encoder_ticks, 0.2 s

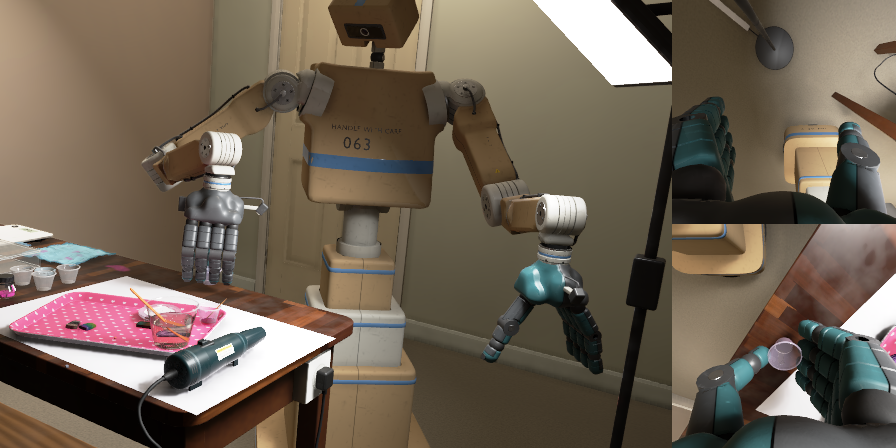R joints -3 53 129 -127 107 -148, 336 -397 49, 4 -5 -100, 100 -3 4, 38, tips 0 -33 180, 43 30 184, 14 30 184, -14 30 184, -43 30 184. L joints 49 13 56 14 -101 97, 655 242 3, 0 0 -100, 0 -100 0, 156, tips 0 97 180, 43 -93 183, 14 -93 183, -14 -93 183, -43 -93 183. Torso joints 444. Camera 1758 -339 455, -97 15 -20, 13 99 8
2015,2649,3518,603,3271,359,38,0,-33,180,43,30,184,14,30,184,-14,30,184,-43,30,184,2609,2192,2684,2211,894,3150,156,0,97,180,43,-93,183,14,-93,183,-14,-93,183,-43,-93,183,444

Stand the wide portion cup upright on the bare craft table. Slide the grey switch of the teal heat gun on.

2008,2617,3506,568,3275,335,35,0,-32,180,43,29,183,14,29,183,-14,29,183,-43,29,183,2609,2192,2684,2210,894,3151,156,0,97,180,43,-93,183,14,-93,183,-14,-93,183,-43,-93,183,444
